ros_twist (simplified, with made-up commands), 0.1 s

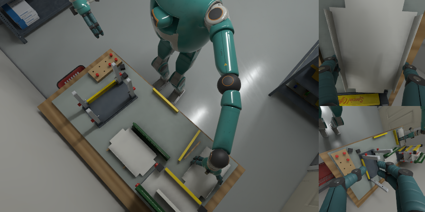R 468 -90 316, 4 60 -80, 28 76 59, 23, tips 0 -21 145, 12 20 147, -12 20 147. L 532 661 33, 10 11 -99, -4 99 11, 126, tips 0 76 144, 12 -78 144, -12 -77 144. Base. Camera 736 526 1092, -25 -23 -94, -70 72 1

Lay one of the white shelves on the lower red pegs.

right_twist: {linear: {x: 0.000, y: 0.000, z: 0.000}, angular: {x: 0.00, y: 0.00, z: 0.00}}
right_gripper: {position: 0.023}
right_thumb: {thumb_x: 0.000, thumb_y: 0.000, thumb_z: 0.000}
right_index: {index_x: 0.000, index_y: 0.000, index_z: 0.000}
right_middle: {middle_x: 0.000, middle_y: 0.000, middle_z: 0.000}
left_twist: {linear: {x: 0.003, y: -0.002, z: 0.071}, angular: {x: 0.00, y: 0.00, z: 0.00}}
left_gripper: {position: 0.122}
left_thumb: {thumb_x: 0.000, thumb_y: 0.000, thumb_z: 0.000}
left_index: {index_x: 0.000, index_y: 0.000, index_z: 0.000}
left_middle: {middle_x: 0.000, middle_y: 0.000, middle_z: 0.000}
cmd_vel: {linear: {x: 0.000, y: 0.000}, angular: {z: 0.00}}
